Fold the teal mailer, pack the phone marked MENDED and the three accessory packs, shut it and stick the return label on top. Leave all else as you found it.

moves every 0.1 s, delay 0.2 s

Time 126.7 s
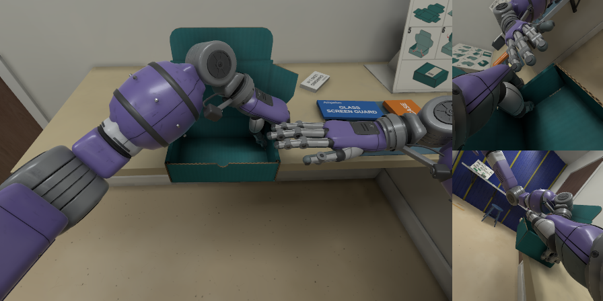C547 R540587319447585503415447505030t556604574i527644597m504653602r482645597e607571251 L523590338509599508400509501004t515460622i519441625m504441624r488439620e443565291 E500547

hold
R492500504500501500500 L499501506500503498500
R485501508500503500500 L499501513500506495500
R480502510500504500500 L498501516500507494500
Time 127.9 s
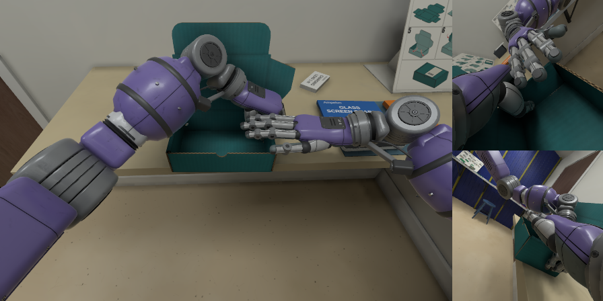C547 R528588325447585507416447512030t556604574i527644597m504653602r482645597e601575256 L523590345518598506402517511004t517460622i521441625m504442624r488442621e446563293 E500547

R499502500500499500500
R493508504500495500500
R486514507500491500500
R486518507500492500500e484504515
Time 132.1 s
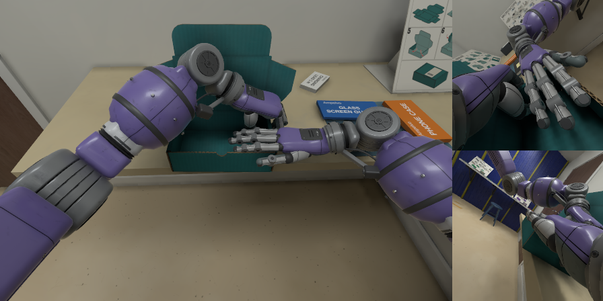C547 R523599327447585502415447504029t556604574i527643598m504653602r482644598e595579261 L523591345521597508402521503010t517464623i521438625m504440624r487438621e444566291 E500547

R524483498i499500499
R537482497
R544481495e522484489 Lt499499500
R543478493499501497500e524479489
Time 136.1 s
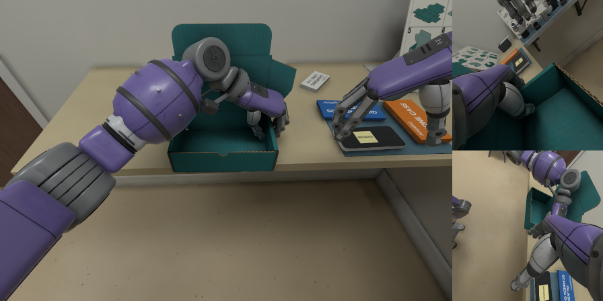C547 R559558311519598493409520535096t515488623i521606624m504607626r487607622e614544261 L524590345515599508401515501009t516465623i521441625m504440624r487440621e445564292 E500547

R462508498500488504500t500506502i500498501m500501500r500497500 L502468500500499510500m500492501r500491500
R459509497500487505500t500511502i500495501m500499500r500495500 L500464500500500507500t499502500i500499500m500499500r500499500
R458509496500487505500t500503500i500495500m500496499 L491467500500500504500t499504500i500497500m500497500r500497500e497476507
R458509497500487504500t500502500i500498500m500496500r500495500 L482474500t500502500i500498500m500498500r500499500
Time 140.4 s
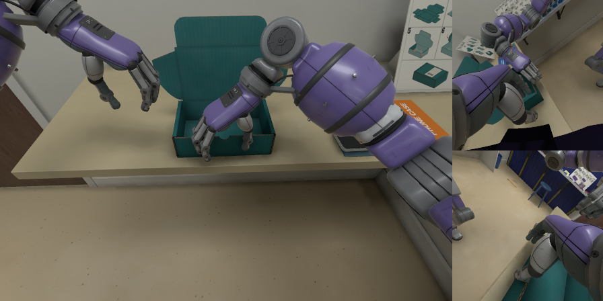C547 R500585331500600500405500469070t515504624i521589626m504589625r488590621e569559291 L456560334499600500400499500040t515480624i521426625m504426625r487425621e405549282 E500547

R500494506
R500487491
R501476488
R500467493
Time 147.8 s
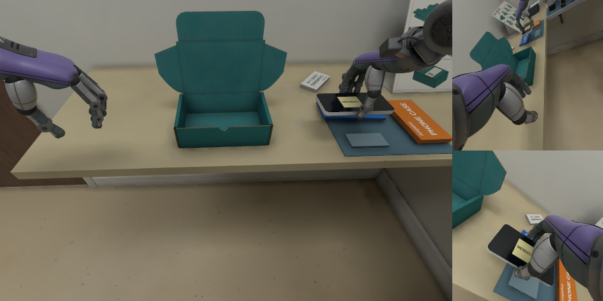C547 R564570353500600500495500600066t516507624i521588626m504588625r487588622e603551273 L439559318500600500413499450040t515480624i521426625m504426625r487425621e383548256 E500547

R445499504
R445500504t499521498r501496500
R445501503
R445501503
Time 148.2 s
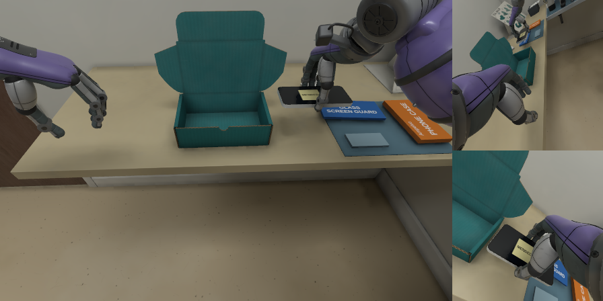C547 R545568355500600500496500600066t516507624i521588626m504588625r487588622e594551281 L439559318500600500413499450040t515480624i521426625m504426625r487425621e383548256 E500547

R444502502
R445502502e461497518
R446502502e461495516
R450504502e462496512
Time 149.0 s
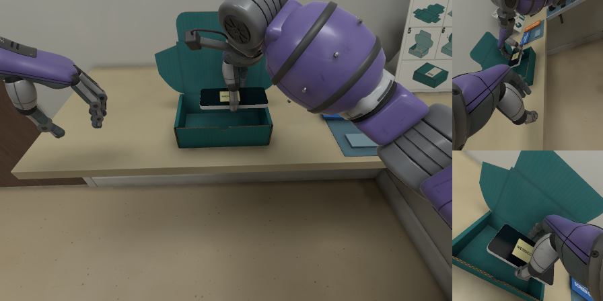C547 R502572357500600500496500600066t516507624i521588626m504588625r488588622e563551295 L439559318500600500413500450040t515480624i521426625m504426625r487425621e383548255 E500547

R499531502
R500527501
R500525500
R500523500
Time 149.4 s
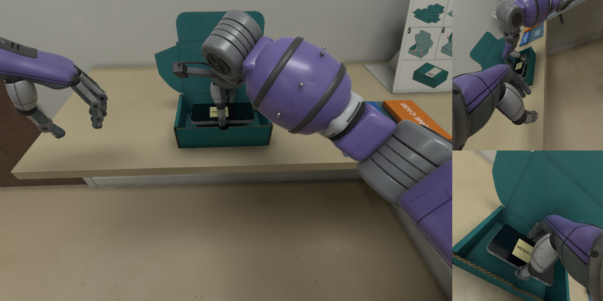C547 R497584358500600500496500600066t516507624i521588626m504588625r488588622e559557294 L439559318500600500413500450040t515480624i521426625m504426625r487425621e383548255 E500547

R501515500
R501505500
hold
hold
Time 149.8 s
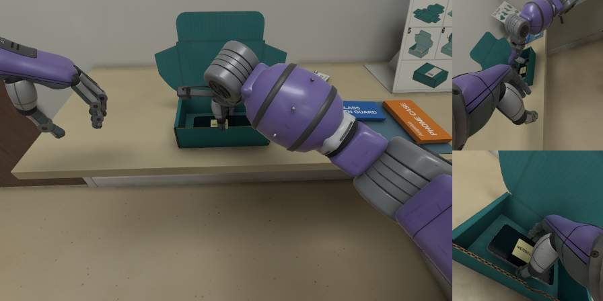C547 R497593358500600500496500600066t516507624i521588626m504588625r488588622e559562292 L439559318500600500413500450040t515480624i521426625m504426625r487425621e383548255 E500547

R500501500t499516499i500492500m500494500r500497500
Rt500505500i500497500m500498500r500499500
Rt500499500i500501500m500501500r500501500
Rt500499500i500502500m500502500r500502500
Rt500499500i500502500m500503500r500503500
Rt500499500i500503500m500503500r500503500
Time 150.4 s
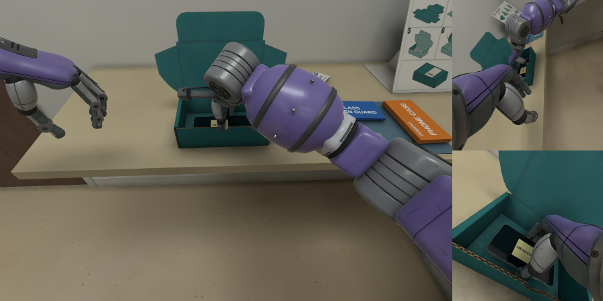C547 R497593358500600500496500600069t516505624i521589626m504588625r488589622e560562292 L439559318500600500413500450040t515480624i521426625m504426625r487425621e383548255 E500547

Rt500497500i500504500m500505500r500503500
Rt500497500i500504500m500505500
Rt500497500i500501500m500506501
Rt500499500i500498500
R500498500 L500500500
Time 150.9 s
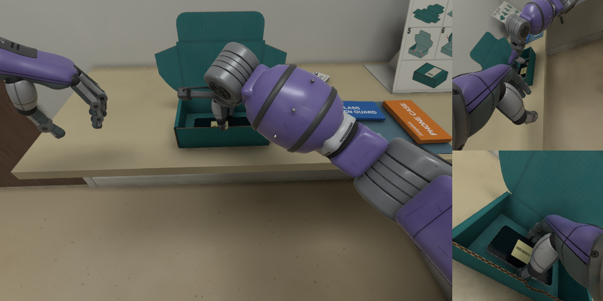C547 R497593358500600500496500600076t516502624i521594626m504592625r488593622e560562292 L439559318500600500413500450040t515480624i521426625m504426625r487425621e383548256 E500547

R500486500m500503500e501490505
R500470500t500499500m500501500
R501459500m500498500
R504456498m500497500
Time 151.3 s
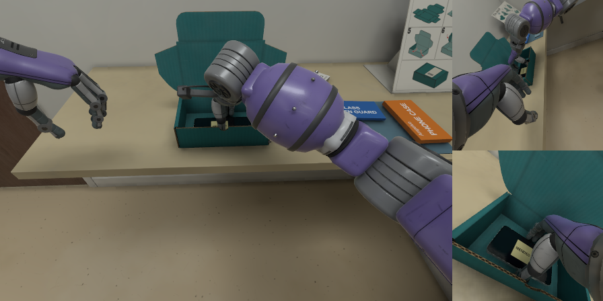C547 R497589358500600500496500600078t516501624i521592626m504596626r488593622e560558293 L439559318500600500413500450040t515480624i521426625m504426625r487425621e383548255 E500547

R515460494i500501500
R527464490
R532472487
R530477488e526491496
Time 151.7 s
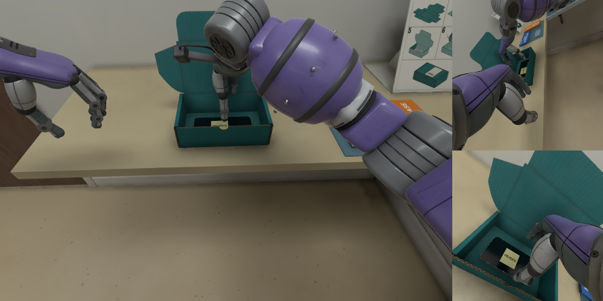C547 R500574357500600500496500600077t516500624i521592626m504593626r488593622e561553295 L439559318500600500413500450040t515480624i521426625m504426625r487425621e383548255 E500547

R519487492
hold
hold
hold
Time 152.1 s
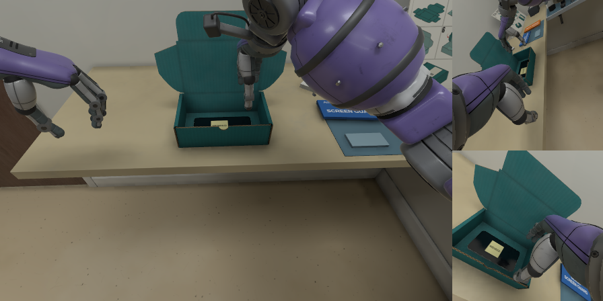C547 R511564353500600501496499600077t516500624i521592626m504593626r488593622e571549294 L439559318500600500413500450040t515480624i521426625m504426625r487425621e383548256 E500547

R517499503500501500500t499499500i500502500m500501500r500502500
R534498505t499497500i500504500m500503500r500503500
R547497507500501500500r500503500
R550497508500501500500t500498500m500503500r500503500
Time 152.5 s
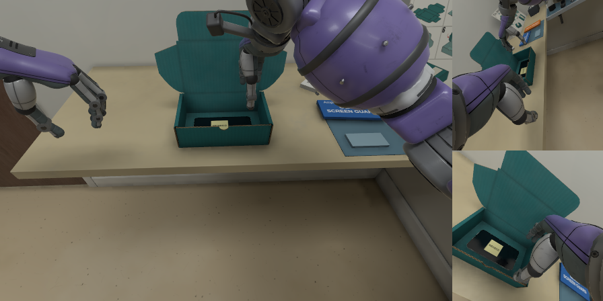C547 R513564353500600500496500600078t515500624i521593626m504593626r488593622e573549293 L439559318500600500413500450040t515480624i521426625m504426625r487425621e383548255 E500547

R552497508t500498500i500502500m500503500r500503500
R553497508500502500500t500497500i500503500m500503500r500503500e530495484
R551497508t500497500i500503500m500503500r500503500e528494484
R552497508t500497500i500502500r500503500
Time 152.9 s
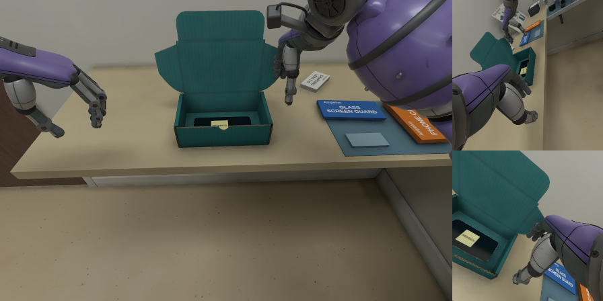C547 R534563356500600500497500600085t515497624i521597626m504597626r488597622e585550287 L439559318500600500413500450040t515480624i521426625m504426625r487425621e383548255 E500547

R548498507500501500500t500497500i500503500m500503500r500503500
R544497507500502500500
R536500511
R532502516500502500500
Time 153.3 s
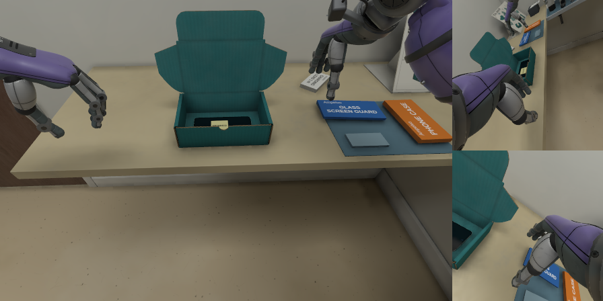C547 R557562359500600500499500600095t515492624i521602625m504601626r488602622e597547280 L439559318500600500413500450040t515480624i521426625m504426625r487425621e383548255 E500547

R533504520500502500500
R537507523500502499500
R537514523500503499500
R533522521501503500500
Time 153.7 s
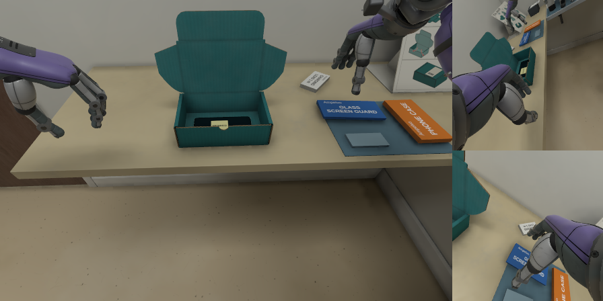C547 R571563366499600500502500600096t515492624i521602625m504602626r488602622e597546280 L439559318500600500413500450040t515480624i521426625m504426625r487425621e383547255 E500547

R527526516501502500500
R520525512501502500500
R511517507
hold
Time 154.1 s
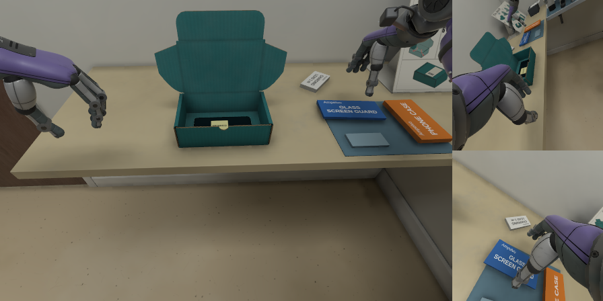C547 R584571374499600500505501600096t515492624i521602625m504602626r488602622e596547280 L439559318500600500413500450040t515480624i521426625m504426625r487425621e383548255 E500547

R500500500500500499500
hold
hold
R500514500
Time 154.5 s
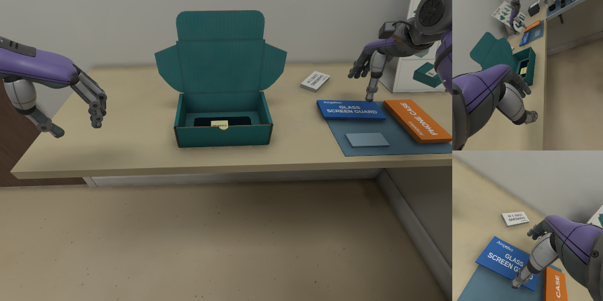C547 R586574375500600500506500600096t515492624i521602625m504602626r488602622e596548280 L439559318500600500413500450040t515480624i521426625m504426625r487425621e383547256 E500547

R500527501500499500500t500501500i500499500e502508495
R501534501t500504501
R501531500t500501500m500499500r500499500
R500528500t500503501i500499501
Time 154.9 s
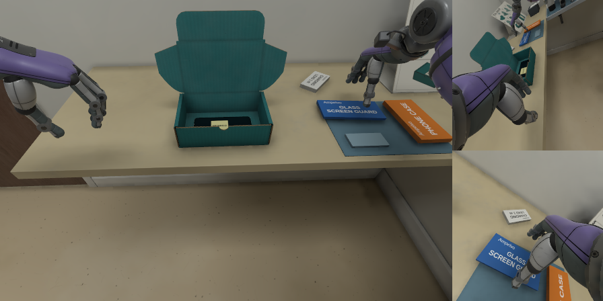C547 R585581375500600500505500600094t515492624i521601626m504602626r488602622e596551279 L439559318500600500413500450040t515480624i521426625m504426625r487425621e383548255 E500547

R500522500t500507501i499496501m500498500
R500513500t500499500i500499500m500499500
Ri500504499
hold
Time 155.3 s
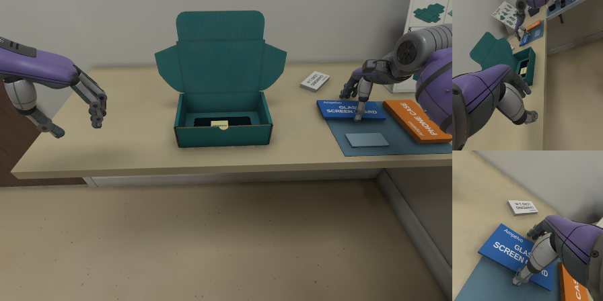C547 R586592375500600499505501600086t515498626i521597627m504600626r488601622e596555278 L439559318500600500413500450040t515480624i521426625m504426625r487425621e383548255 E500547

Rt500500499i500505499m500498500r500498500
Rt500507500i500495500m500492500r500492500
Rt500511500i500490500m500489500r500488500
Rt500510500i500490500m500490500r500490500
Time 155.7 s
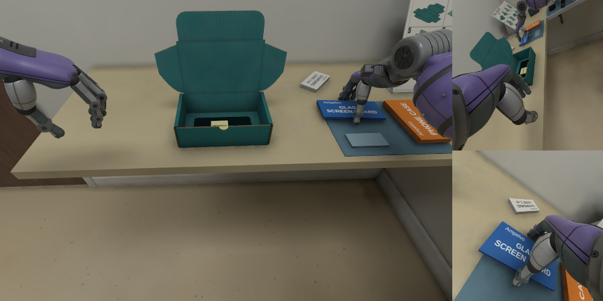C547 R586592375500600500505500600092t515494625i521602625m504600626r488601622e596555278 L439559318500600500413500450040t515480624i521426625m504426625r487425621e383548255 E500547

Rt500503500i500492500m500495500r500496500
Rt500503500i500502500m500500499r500500499
Rt500512501i500499501m500498500r500499500
Rt500521501i500495501m500496500r500498500
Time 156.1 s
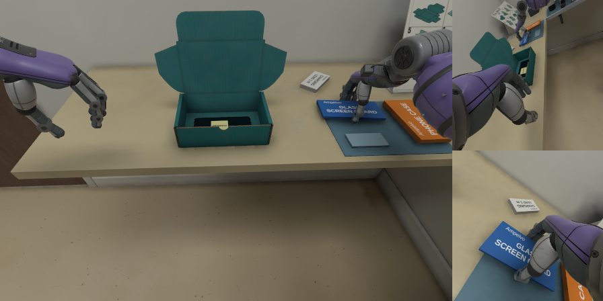C547 R586592375500600500505500600075t515501624i521591626m504591626r487591622e596555278 L439559318500600500413500450040t515480624i521426625m504426625r487425621e383548255 E500547

Rt500520500i500491501m500494500r500496501
Ri500490500m500492499
Rm500491499
Rt499518499r501497500
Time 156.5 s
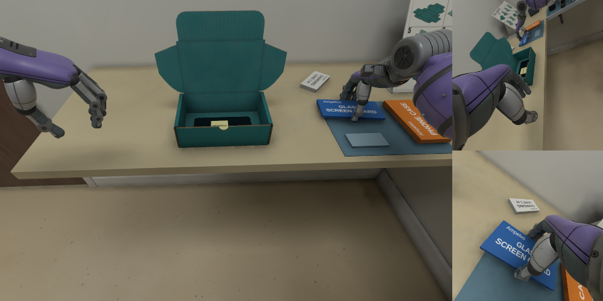C547 R586592375500600500505500600073t516504625i521592626m504592625r487591622e596555278 L439559318500600500413500450040t515480624i521426625m504426625r487425621e383548255 E500547

Rm500493499
Ri499492501m500493500
hold
R500498500
R500485499
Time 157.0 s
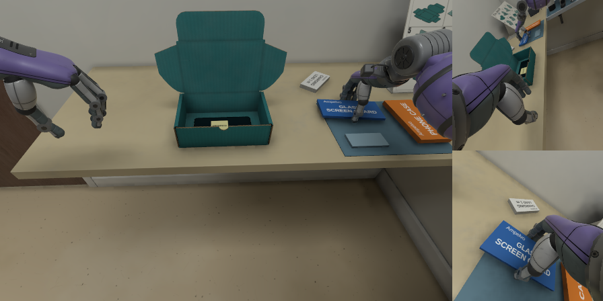C547 R586592375500600500505500600072t516504625i521591626m504591625r488591622e596555278 L439559318500600500413500450040t515480624i521426625m504426625r487425621e383548255 E500547

R500470497
R499457490
R495453482
R483458477500499500500t498518499i500492500r500497500
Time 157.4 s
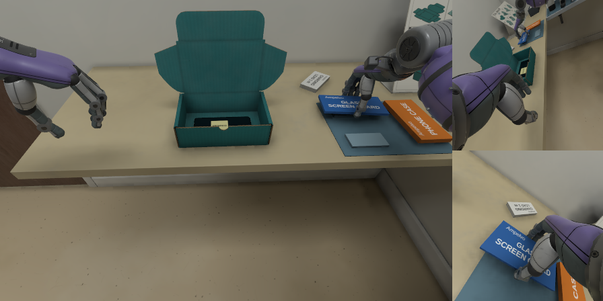C547 R586586375500600500505500600072t516504625i521591626m504591625r488591622e597553278 L439559318500600500413500450040t515480624i521426625m504426625r487425621e383548255 E500547

R469469475500498500500
R456482476499497500500
R449493479499497500500e496502503
R444499482499497501500e491503507
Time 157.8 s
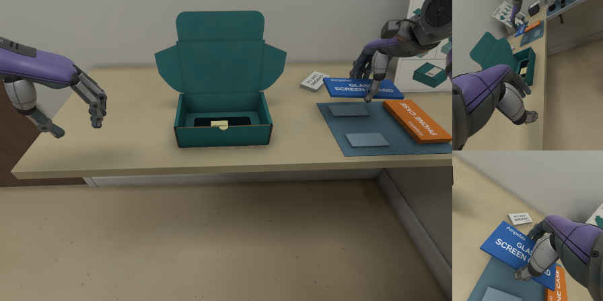C547 R579570366500600501504499600072t515504625i521591626m504591625r487591622e601549276 L439559318500600500413500450040t515480624i521426625m504426625r487425621e383548255 E500547

R445500486500497501500
R442501489
R444502493499498500500
R444502495499498500500
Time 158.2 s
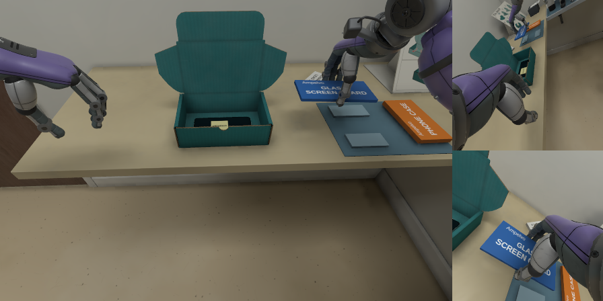C547 R554568358500600501500499600072t514504625i521591626m504591625r487591622e595551280 L439559318500600500413500450040t515480624i521426625m504426625r487425621e383548255 E500547

R442502497
R442502499500498500500
R443502500e463498519
R444503501e462496518
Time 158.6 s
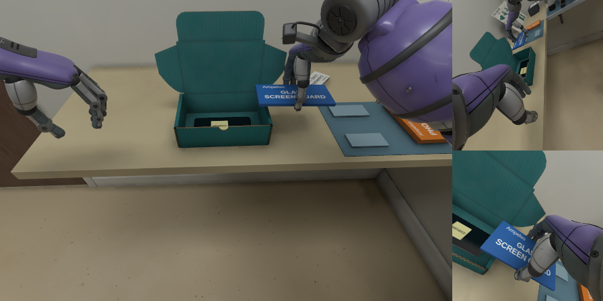C547 R534569356500600500498500600072t514504625i521591626m504591625r487591622e585553286 L439559318500600500413499450040t515480624i521426625m504426625r487425621e383548255 E500547

R445503502
R450506502
R458510502
R472522503
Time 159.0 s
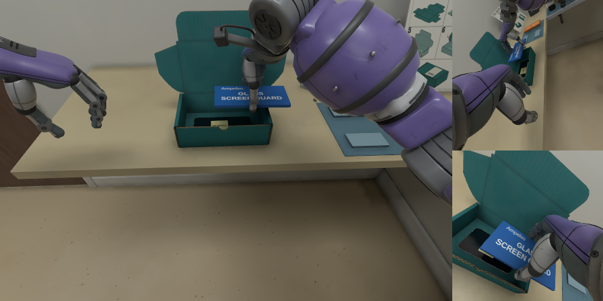C547 R508570357500600500496500600072t514504625i521591626m504591625r487591622e565551295 L439559318500600500413499450040t515480624i521426625m504426625r487425621e383547256 E500547

R485532504
R494535503
R498530501
R500527500e503511495
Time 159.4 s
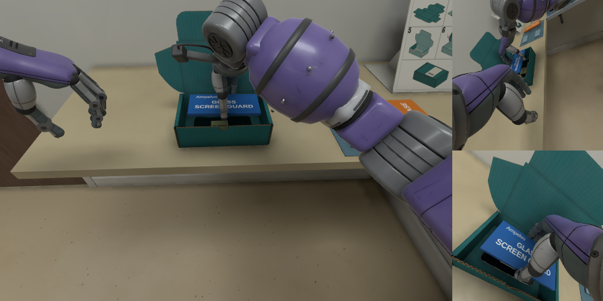C547 R498578358500600499496501600072t514504625i521591626m504591625r487591622e559554295 L439559318500600500413500450040t515480624i521426625m504426625r487425621e383547256 E500547

R500525500
R500515501
R500507500
hold
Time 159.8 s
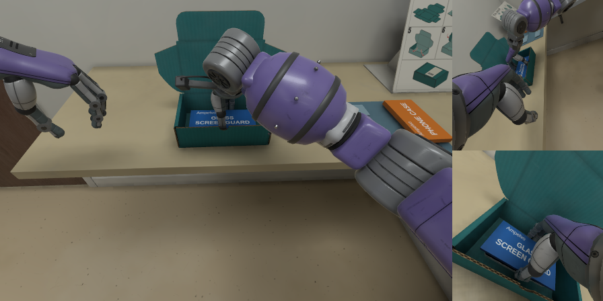C547 R497589359500600500496500600072t514504625i521591626m504591625r487591622e559560293 L439559318500600500413500450040t515480624i521426625m504426625r487425621e383548255 E500547

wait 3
Rt500509500i500496500m501496500r500498500
Rt499500500i500499500m500499500r500499500
Rt500499500i500501500m500501500r500501500
Rt500499500i500502500m500502500r500502500
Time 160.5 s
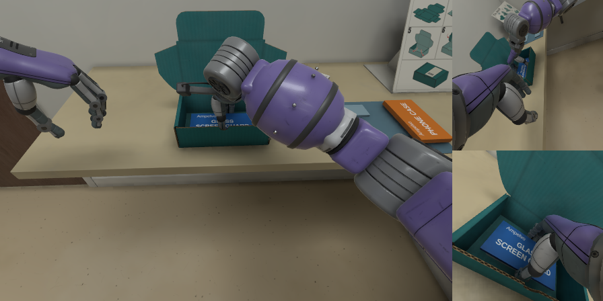C547 R497591359500600500496500600073t514503624i521591626m504591625r487591622e559561293 L439559318500600500413500450040t515480624i521426625m504426625r487425621e383548255 E500547

Rt500499500i500503500m500503500r500503500
Rt500498500i500503500m500503500r500503500
Rt500497500i500503500m500505500r500504500
Ri500501500m500505500
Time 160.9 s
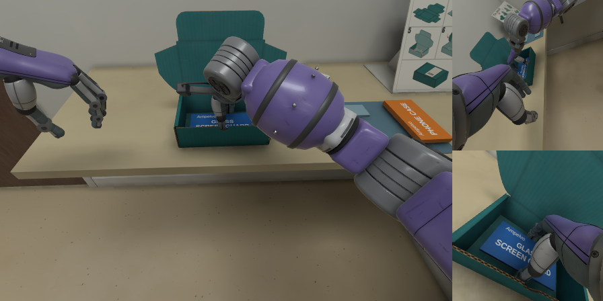C547 R497591359500600500496500600078t514501624i521593626m504593626r487593622e559561293 L439559318500600500413500450040t515480624i521426625m504426625r487425621e383548255 E500547

Ri500499500
Rm500503499
R500492500
R500478500
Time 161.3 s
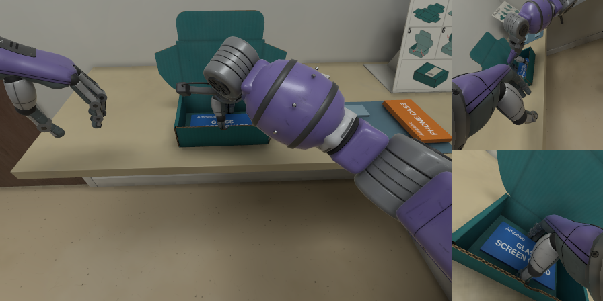C547 R497591359500600500496500600084t514498624i521595626m504598626r487597622e559561293 L439559318500600500413500450040t515480624i521426625m504426625r487425621e383548255 E500547

R501465500
R503460499m499500500
R510461496t500499500i500501500m500499500r500501500
R522464491i500502500m500498500e519484502
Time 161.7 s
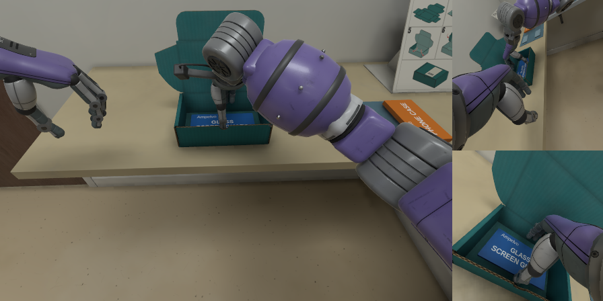C547 R497581359500600500496500600084t514498624i521595626m504599625r487597622e559557294 L439559318500600500413500450040t515480624i521426625m504426625r487425621e383548255 E500547

R530472488t501499500
R533475487
R524483490i500501499
R512492496
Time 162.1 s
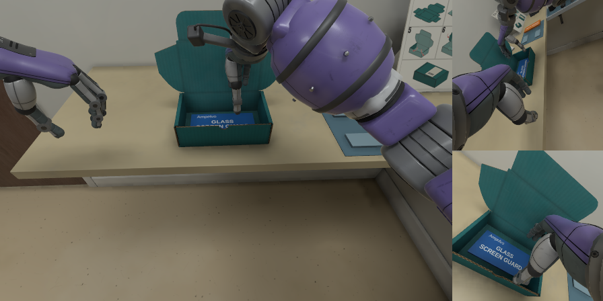C547 R508566354500600500496500600086t515497624i521597626m504598625r487598622e568550294 L439559318500600500413500450040t515480624i521426625m504426625r487425621e383548255 E500547

R503498499i500501500
hold
hold
R517500502500507500500t500499500m500501500r500501500
R535499504500514500500t500498500i500501500r500502500
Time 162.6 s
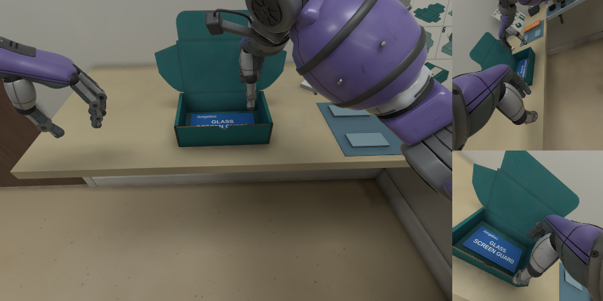C547 R511564353500600500496500600086t515497624i521598626m504598625r487598622e570550294 L439559318500600500413500450040t515480624i521426625m504426625r487425621e383548255 E500547

R547499506500518500500
R547500505500518500500t500498500i500502500m500502500r500502500e521497492
R546500505500519500500
R546499505500519500500t500499500i500501500
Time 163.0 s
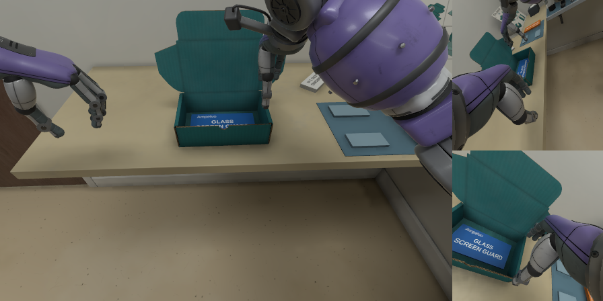C547 R523564354500600500512500599089t515495624i521599626m504598625r487599622e576550292 L439559318500600500413500450040t515480624i521426625m504426625r487425621e383548255 E500547

R546499505499518500500
R547499506500518499500t500499500i500501500m500501500r500501500
R546499506500519499500
R547499505500519499500t500499500i500502500m500502500r500502500
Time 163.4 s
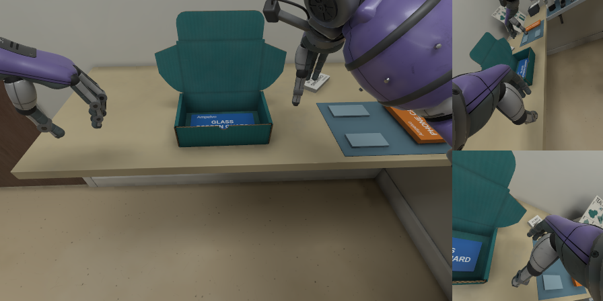C547 R544564356499600500540501591092t515493624i521600626m504600625r487601622e585549288 L439559318500600500413500450040t515480624i521426625m504426625r487425621e383548255 E500547

R546499505500518500500t500499500i500501500e513493494
R546499505500518500500t500499500i500501500r500502500e513492494
R545499505500519500500m500501500
R547500505500519499500t500499500i500501500m500502501
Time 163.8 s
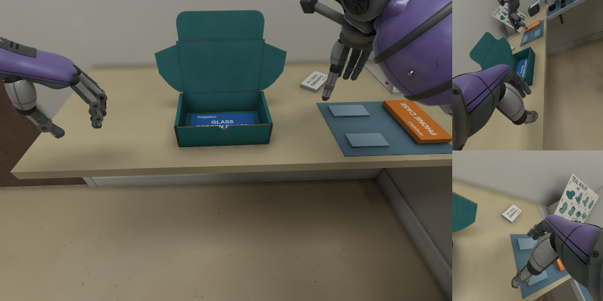C547 R561563358499600500561500579095t515492624i521603625m504602625r487602622e589548285 L439559318500600500413500450040t515480624i521426625m504426625r487425621e383548255 E500547

R546500505500518499500
R546502505500518499500r500501500
R546505505500519500500m501500500
R546508505500519500500
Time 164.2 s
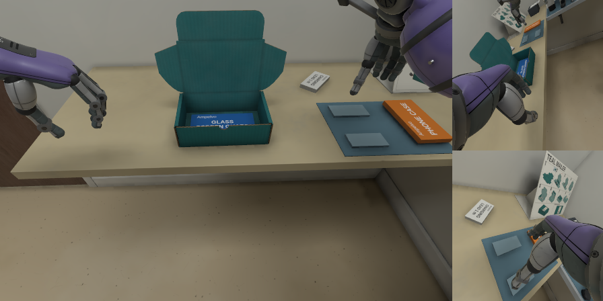C547 R580563360500600500579501561096t515491624i521602625m503604626r487603622e592546284 L439559318500600500413500450040t515480624i521426625m504426625r487425621e383548255 E500547

R547511505501519499500
R545514505501518499500e500494502
R546515505500518499500
R545515505500518500500
